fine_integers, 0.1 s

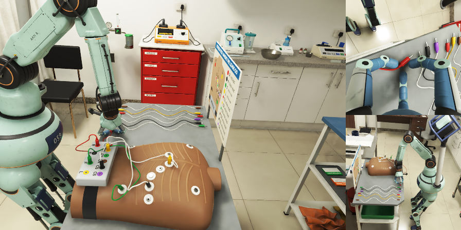R 305 65 12, -14 48 -86, 72 65 25, 25, tips 0 -21 132, 17 10 132, -18 10 132. Base. Camera 538 -828 631, 5 86 -50, 100 -2 6
30496,6489,1192,-10495,-25510,-5851,2488,0,-2068,13248,1734,988,13221,-1800,1018,13237,0,0,0

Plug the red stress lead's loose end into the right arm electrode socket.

30492,6562,589,-10509,-25520,-5861,2511,0,-2065,13248,1733,980,13228,-1838,1033,13267,-13,16,-1
